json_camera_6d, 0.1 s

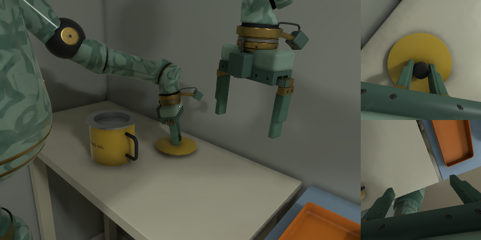R 114 -4 488, -6 93 37, 61 33 -73, 110. L -11 60 890, 15 93 33, -19 35 -92, 29. Base. Camera 417, 6 -93 -37
{"right": {"position": [0.114, -0.004, 0.488], "rotation": [0.794, -0.184, 0.580, 0.606, 0.327, -0.725], "gripper": 0.110}, "left": {"position": [-0.011, 0.060, 0.890], "rotation": [0.971, -0.073, -0.226, -0.188, 0.349, -0.918], "gripper": 0.029}, "base": [0.000, 0.000, 0.000]}

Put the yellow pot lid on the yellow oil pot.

{"right": {"position": [0.114, -0.004, 0.488], "rotation": [0.794, -0.184, 0.580, 0.606, 0.327, -0.726], "gripper": 0.110}, "left": {"position": [-0.011, 0.061, 0.890], "rotation": [0.971, -0.073, -0.227, -0.188, 0.350, -0.918], "gripper": 0.019}, "base": [0.000, 0.000, -0.001]}
